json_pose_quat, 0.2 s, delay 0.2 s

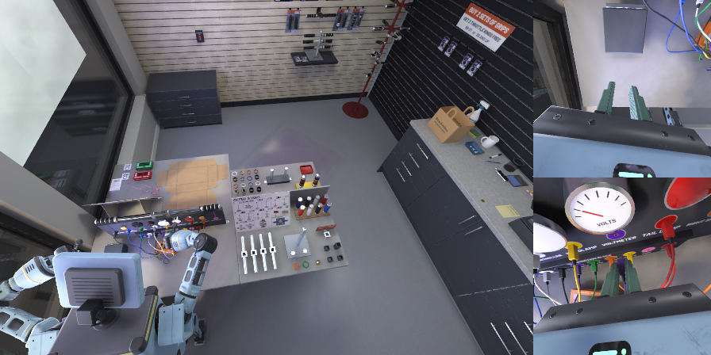R 581 -137 131, 61 1 -79, 1 -100 -1, 12. L 413 317 245, 8 -2 -100, -19 -98 0, 26. Base. Camera -70 -601 1642, 56 -11 -82, -15 -99 3
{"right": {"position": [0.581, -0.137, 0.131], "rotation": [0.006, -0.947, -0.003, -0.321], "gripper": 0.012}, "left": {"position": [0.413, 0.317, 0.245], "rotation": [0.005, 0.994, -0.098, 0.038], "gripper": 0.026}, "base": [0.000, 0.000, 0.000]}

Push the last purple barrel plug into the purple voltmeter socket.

{"right": {"position": [0.596, -0.137, 0.131], "rotation": [0.006, -0.947, -0.001, -0.321], "gripper": 0.000}, "left": {"position": [0.413, 0.317, 0.246], "rotation": [0.005, 0.994, -0.097, 0.039]}}
